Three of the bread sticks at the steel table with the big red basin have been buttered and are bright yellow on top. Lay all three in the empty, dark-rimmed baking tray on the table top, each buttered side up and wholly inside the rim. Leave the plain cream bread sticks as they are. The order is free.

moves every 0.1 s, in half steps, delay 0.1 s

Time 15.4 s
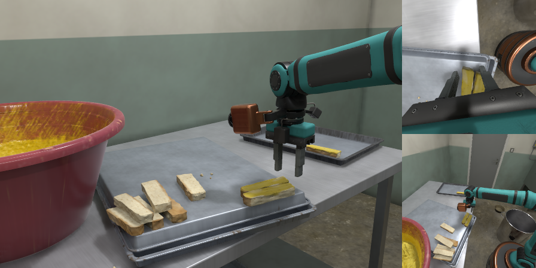C515 R552588463500600500570500429048

R487524496
R481512493
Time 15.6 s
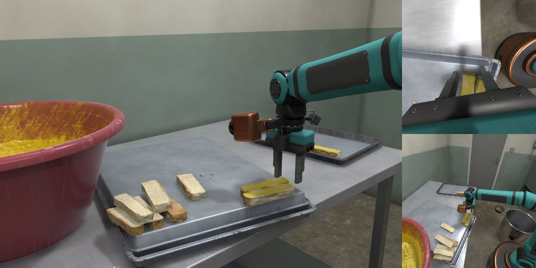C515 R552591463500600500571500430048

R476504498
R474500508
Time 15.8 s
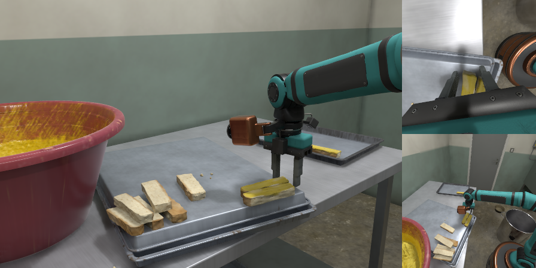C515 R550592463500600500571499430048

R473498518
R471498526
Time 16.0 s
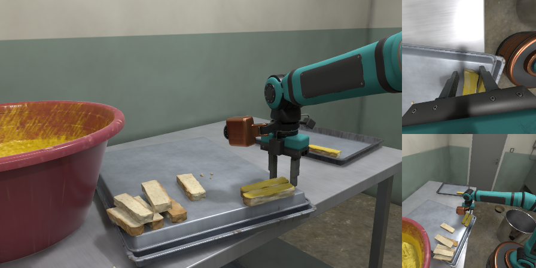C515 R548592464501600500571499430048

R471496530
R471496530
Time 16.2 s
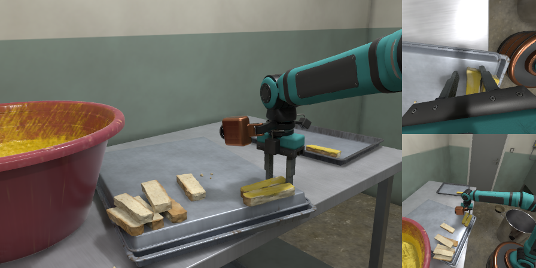C515 R546592466501600500571499430048

R477496517497500504500
R480496501495500507500
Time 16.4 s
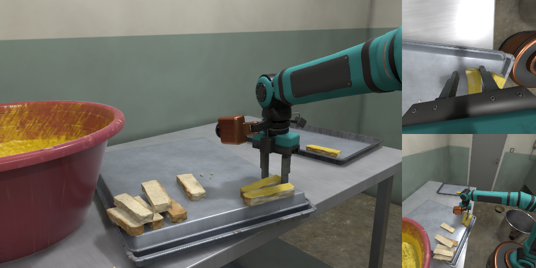C515 R543592468500600500571499430048

R479494478490500513500
R474494461485500518500
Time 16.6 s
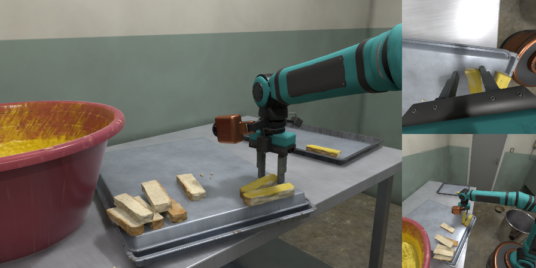C515 R542592468499600498571500430048

R466496450478500521500
R458496447476500522500
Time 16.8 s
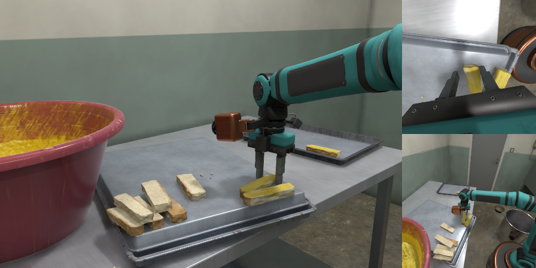C515 R540592466494600494571500430048

R461496453476500522500
R469494465481500519500
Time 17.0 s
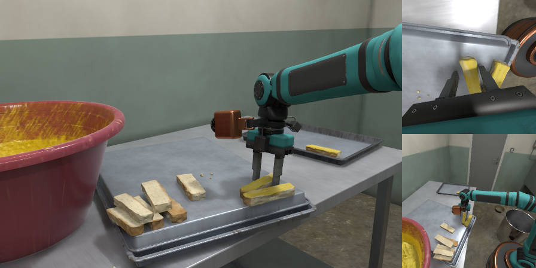C515 R536592462488599488571500430048

R483494479486500514500
hold
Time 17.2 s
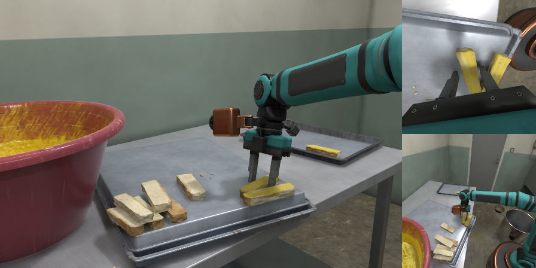C515 R534592459483597483571500430048

hold
hold
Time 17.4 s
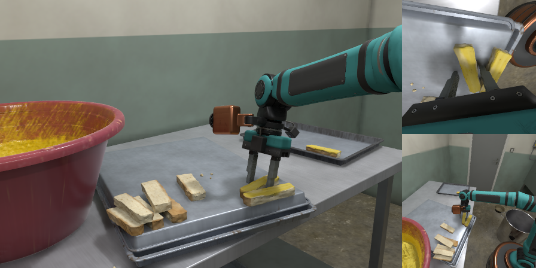C515 R533592458481596480571500430048

hold
R500498498500500500476
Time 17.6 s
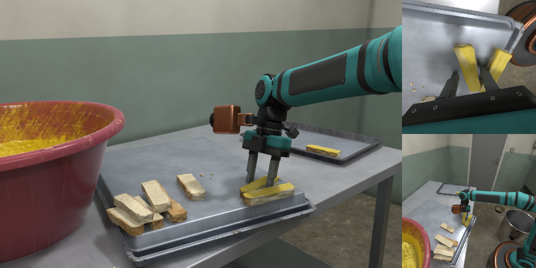C515 R533592458481596480571499430048

hold
hold
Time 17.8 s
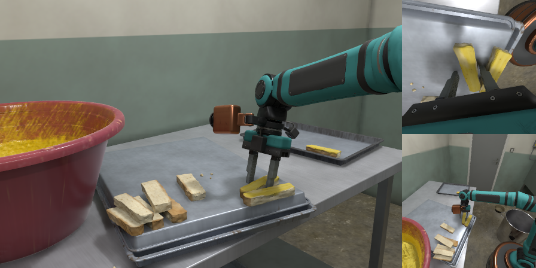C515 R533592458481596480571499430029

hold
R502494498
